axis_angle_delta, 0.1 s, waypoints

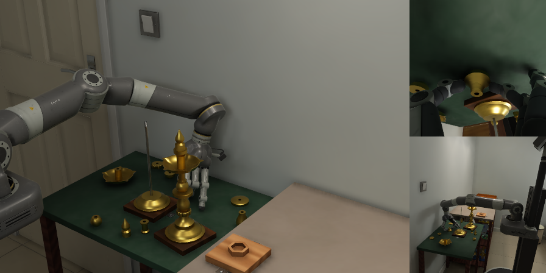R 689 -87 17, -29 17 -94, -60 -80 4, 46, tips 0 -37 159, 30 111 167, 0 32 160, -30 110 168. Base. Camera -630 -1249 1002, 71 57 -41, 62 -79 -3

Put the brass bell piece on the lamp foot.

position: -1.4 0.2 3.7; rotation: 0.11 -0.25 -0.96 0.8; gripper: 3.1; thumb: 0.0 1.1 -0.5; index: 0.0 -0.4 0.3; middle: 0.0 -1.7 -0.7; ring: 0.0 -0.3 0.2
